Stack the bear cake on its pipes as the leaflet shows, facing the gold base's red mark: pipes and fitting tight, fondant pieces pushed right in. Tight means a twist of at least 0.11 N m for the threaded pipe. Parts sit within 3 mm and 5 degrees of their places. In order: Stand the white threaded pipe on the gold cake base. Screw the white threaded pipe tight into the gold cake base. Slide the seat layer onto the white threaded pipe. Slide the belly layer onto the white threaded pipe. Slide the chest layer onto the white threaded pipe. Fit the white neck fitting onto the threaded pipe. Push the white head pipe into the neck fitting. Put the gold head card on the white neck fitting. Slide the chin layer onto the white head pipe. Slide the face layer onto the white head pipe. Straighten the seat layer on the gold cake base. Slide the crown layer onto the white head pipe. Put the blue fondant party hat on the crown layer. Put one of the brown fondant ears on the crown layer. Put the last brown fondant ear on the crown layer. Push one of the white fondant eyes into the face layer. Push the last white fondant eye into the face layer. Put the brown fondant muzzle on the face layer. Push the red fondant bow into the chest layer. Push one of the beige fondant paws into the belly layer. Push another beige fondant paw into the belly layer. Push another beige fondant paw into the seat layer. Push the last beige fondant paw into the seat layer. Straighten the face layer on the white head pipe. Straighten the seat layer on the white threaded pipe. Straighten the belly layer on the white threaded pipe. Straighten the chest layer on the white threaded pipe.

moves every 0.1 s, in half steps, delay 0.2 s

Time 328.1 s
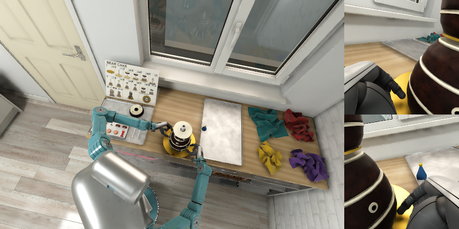C560 R556803355438565545559500581018t515524623i515570625m507544570e548779245 L520804381562564455441500419022t515479623i515427625m506457568e405757387

Ri500505500 Li500496500
Lm500499502
L498500499
R502500505500496500500 L496500494500494500500
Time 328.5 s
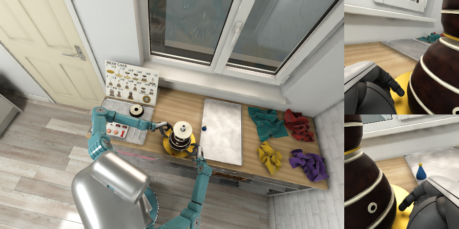C560 R556803355438565545559500581031t515515624i515579626m507544574e548779245 L520804381562564455441500419031t515485625i515421625m506457574e405757387

R505500510500490500500 L496500488500488500500
R503500514499486502500 L498500487500486500500
R502500513500488500500 L500498487500488500500
R496498511500492500500 L505498491
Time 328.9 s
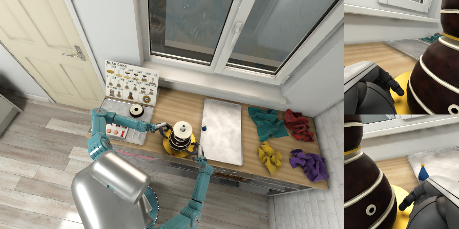C560 R557803356436565542555500584032t515515625i515579625m507544574e549778247 L519804380565564459446500416032t515486625i515421625m506456574e404759386

R491498507500498500500 L511500493
R490500503500504500500 L511502500500504500500
R490500499500508500500 L508500501498508499500
R489500496500508500500t502501500 L508498503498508499500t502499500
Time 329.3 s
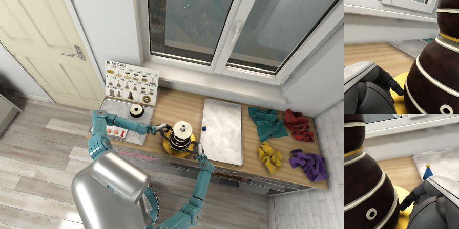C560 R556803358434565539551500586033t514514624i515580625m507544574e549776251 L520804378566565461449500414034t514486624i515420625m506456574e405762384

R489500496502508501500t503501500e502508482 L508498503500508500500
R491500497502508501500 L507498505501508498500t503498500i501502501
R492500497499508502500t504501500 L505498504501508498500
R499500496i501497500 L498498506t504497500
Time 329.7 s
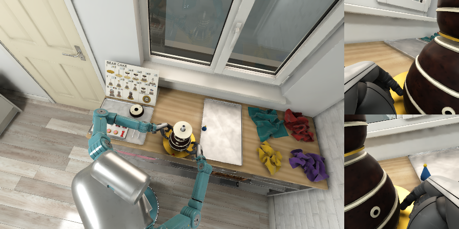C560 R555803357437565543556500583034t513514624i515581625m507544574e549778247 L521804379564564458445500417035t513487624i515420625m506456574e406760386

R505500493 L492498506
R509500493t503502500 L489498507
R509500493 L491500507t501499500
Rt499500500i499501500 L494502504t499500500i500499499
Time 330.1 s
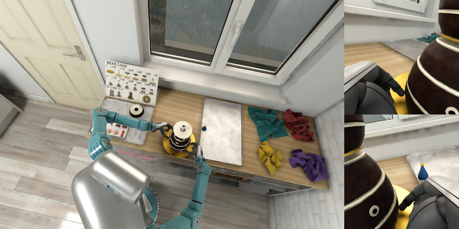C560 R555803356438564544558500581032t516514624i516579625m507544574e549778245 L521804380563564456442500418032t517485624i516421626m506456574e405758386

R503500497 Lt498501500
Rt498499500
hold
hold
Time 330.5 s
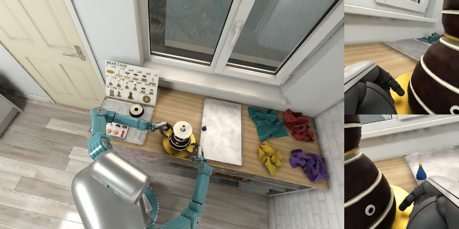C560 R557803355438564544558501581032t516515624i515579625m507544574e549778245 L519804381563564456442500418032t516485624i516421625m506456574e404757387

hold
R503496499 L497494501
R505488498 L494488504
R510476497501498498500 L492476506
R512466496 L490466505500498500500
R511458498500496500500 L491460501500496500500
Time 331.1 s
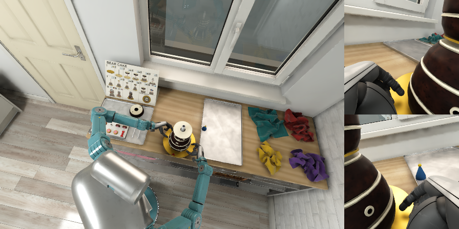C560 R557802355438564544558501581032t515514624i515579625m507544574e550778244 L519803381563564456442500418032t515485624i516420625m506456574e404756387

R508460501499494502500 L494460500500494500500
R505470504500494500500 L496470499
R501482504 L499482497500496500500
R499490502500498500500 L501492498
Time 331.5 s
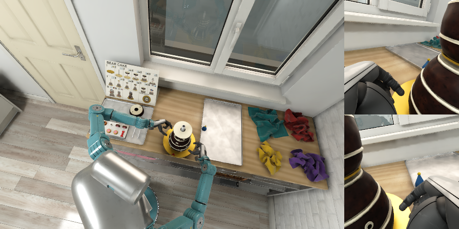C560 R559794354437565543556500583032t515514624i515579625m507544574e553774245 L517795382564564458445500417032t515485624i516420625m506456574e401752388

hold
L500500500
hold
hold
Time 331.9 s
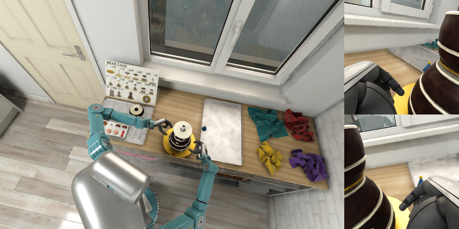C560 R559792354436565541554500584032t515514624i515579625m507544574e553773246 L517792382565564459446500416032t515485624i516420625m506456574e401751388

R492504504500502500500 L508502496500502500500
R485506507 L513504492500504500500
R480506510500502500500 L519504490498504499500
R480504510500502500500 L519502490500504500500
R487502508 L515502493
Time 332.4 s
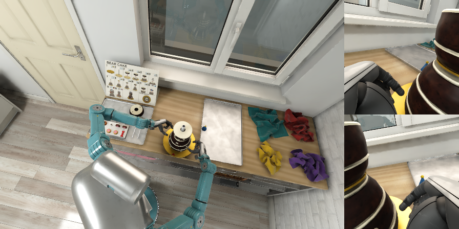C560 R557792355436565542555500583032t515514624i515579625m507544574e553774246 L519793381564564458445500417032t515485624i516420625m506456574e402752388

R493500508 L510502495
R497500508500498500500 L504500495500496500500e506502502
R500500506502496501500 L503500492498494499500
R501500504502494501500 L503500492500494500500
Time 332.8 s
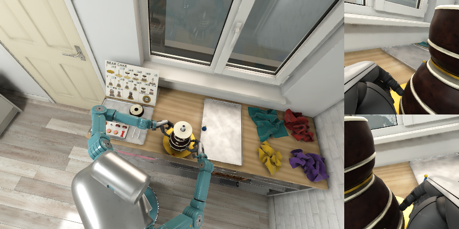C560 R555793357436565542555500583033t515514624i515579625m507544574e552774248 L521793379564564457444500417033t514486624i515420625m506456574e405754388

R501500504500494500500t501501500i501500500 L500500494500496500500t502499500
R504500501t501502500 L497500497t503499500i500502501
R508500496 L493500502
R511500493 L490500505500498500500
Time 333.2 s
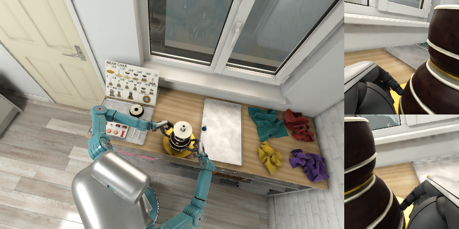C560 R555793358435564540552500585034t514513624i515580625m507544574e552774249 L521793379565564459447500415034t514486624i515419625m506456574e405755388

R511500493 L492500506
Lt499500500
Rt500499500
Li500499499
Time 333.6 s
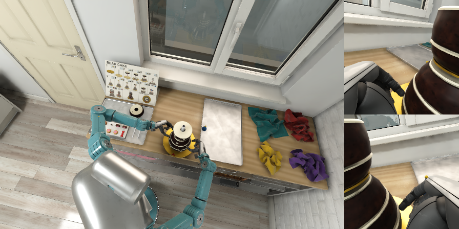C560 R557793357435564540552500585032t515515624i516580625m507544574e552773249 L520793379565564460448500415032t516486624i515421626m506456574e404754388

hold
L497498501
R503494497 L495492502
R508486494 L492486504
R511482493 L490484505
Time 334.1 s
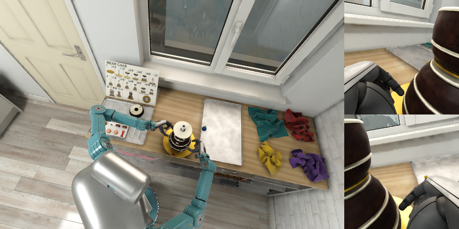C560 R557793357435564540552500585033t515514624i516580625m507544574e552773249 L519793380565564460448500415033t515486624i515420625m506456574e403754388

R510484495 L489484507
R506490496 L494490504
R503496499
L500500500
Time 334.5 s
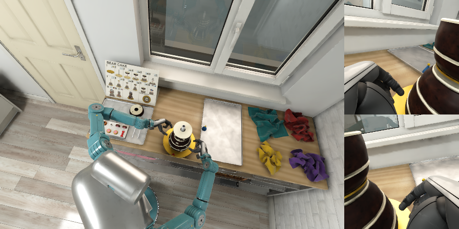C560 R559789356435564540552500585033t515514624i516580625m507544574e554772248 L517789381565564460448500415033t515486624i515420625m506456574e401750388

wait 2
Rt500497501i500504501m499500504
Rt500489501i503509501m499502520
Rt500482500i505519500m498522542
Rt500479499i506519499m500555545
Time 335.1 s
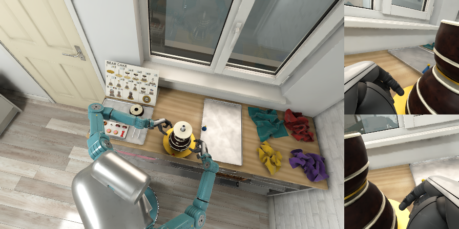C560 R559789355435564540552500585034t515513624i516581626m506544575e554772248 L517789381565564460448500415033t515486624i515420625m506456574e401750389

Ri506513499m501553529
Rt500491498i504506498m502536508
Ri502504499m501518499
hold
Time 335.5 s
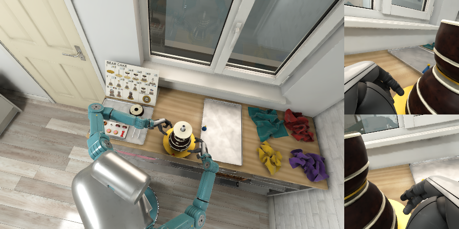C560 R559789355435564540552500585092t515491624i523603625m506594626e554772248 L517789381565564460448500415033t515486624i515420625m506456574e401750389

Rt500499500m500506500
R500490500t500511501i500495500m500491500 Lt500505500i500495500
R500474500t500517501i500489500m500487500
R500446500i500489500m500488500
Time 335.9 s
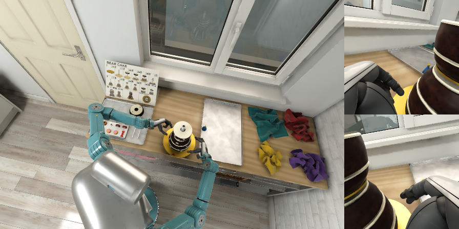C560 R559789355435564540552500585096t515488623i524605625m506606625e554772248 L517789381565564460448500415033t515486624i515420625m506456574e401750389

R500414500t500513500m500489500
R502386501t500507500i500493499m500489500e529448508
R502374501t500505500i500495500m500495500e531438513
R500374500i500495500m500496500e526436518 L500500500
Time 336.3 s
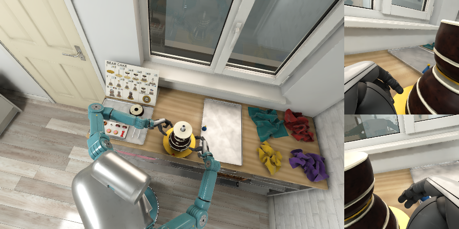C560 R559778355435564540553500585071t515506624i524592625m506591625e557768248 L517789381565564460448500415040t515490624i515416625m506456574e401750389

R500380500i500499500m501500500
R497380501t500505500i500498500m500497500
R500376500t500501500i500498500m500498500
R502374501t500502500
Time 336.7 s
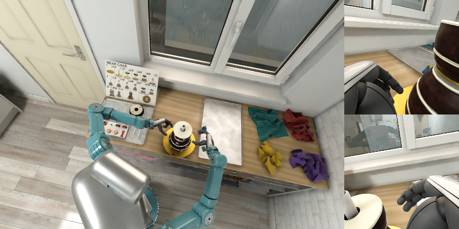C560 R559751355435565540553500585060t515510624i524586625m506584625e562754252 L517789381565564460448500415040t515490624i515416625m506456574e401750389

R500378500t500498500i500497500
R498398499
R498426499
R500456500
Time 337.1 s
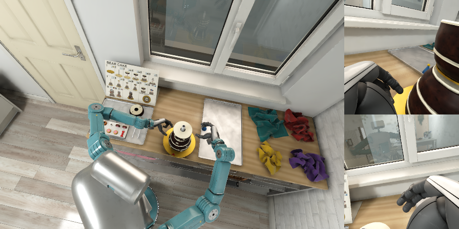C560 R559722355435565540553500585056t515512624i524584625m506583625e564734259 L517789381565564460448500415040t515490624i515416625m506456574e401750389

R502482501
hold
hold
hold
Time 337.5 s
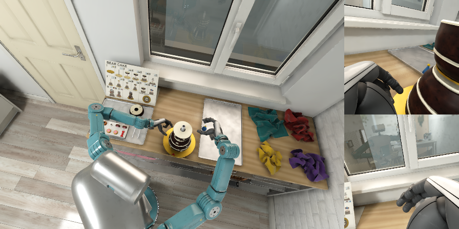C560 R559714355435565540553500585057t515511624i524583625m506583625e563730260 L517789381565564460448500415040t515490624i515416625m506456574e401750389

hold
R500502500
hold
R500502500
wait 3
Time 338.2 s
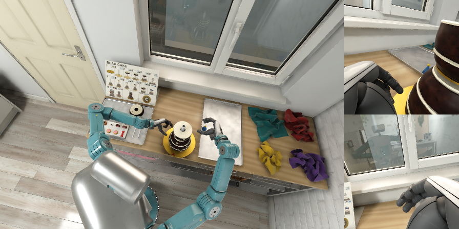C560 R559714355435565540553500585057t515511624i524583625m506583625e563730260 L517789381565564460448500415040t515490624i515416625m506456574e401750389

B501501503
B501505510
B502510521
B503515533
B504520543
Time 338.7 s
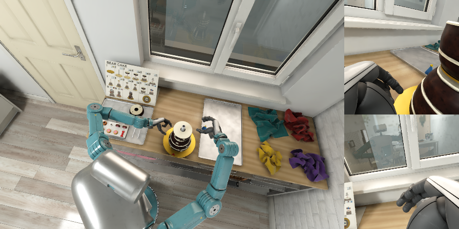C560 R557714359434564539551500586057t515511624i524583625m506583625e563730263 L514789383566564461449500414040t515490624i515416625m506456574e399750389

B504525552
R499500502 B505529559
B505531566
B505533571
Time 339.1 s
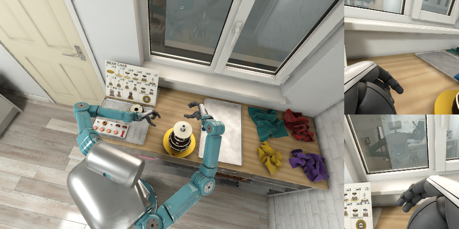C560 R537714383429564529538500593057t515511624i524583625m506583625e558730286 L492789401571564471462500407040t515490624i515416625m506456574e379750389

B505535574
B506536575
B506536575
B505535574
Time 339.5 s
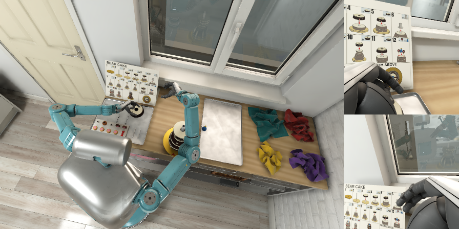C560 R495714417424565510513500599057t515511624i524583625m506583625e537730332 L446789423576564490487500401040t515490624i515416625m506456574e337750383

B505533570
B505530564
B504527558
B504523550
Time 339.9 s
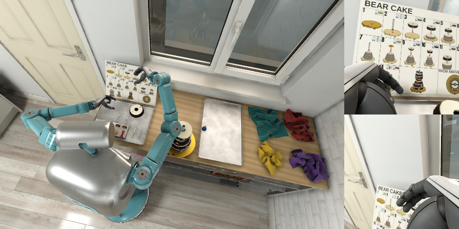C560 R457714435424565495493500600057t515511624i524583625m506583625e518730357 L408789432577564505506500400040t515490624i515416625m506456574e312750372

B504519541
B503514531
B502509520
B501504508
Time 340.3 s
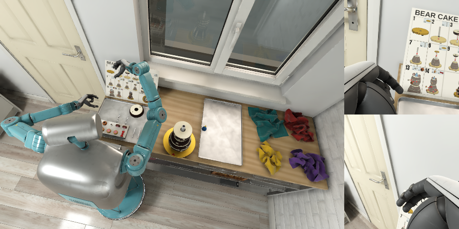C560 R426714444426565484479500598057t515511624i524583625m506583625e497730377 L379789433575564516521500402040t515490624i515416625m506456574e291750359

hold
hold
hold
hold
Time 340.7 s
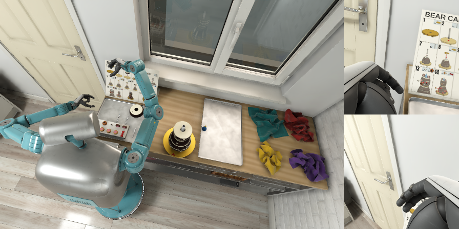C560 R422714445426565482477500597057t515511624i524583625m506583625e492730381 L374789433575564518523500403040t515490624i515416625m506456574e287750356

hold
hold
R505512498497504497500 L514502497500498500500
R513530494494512492500 L532506494500496500500
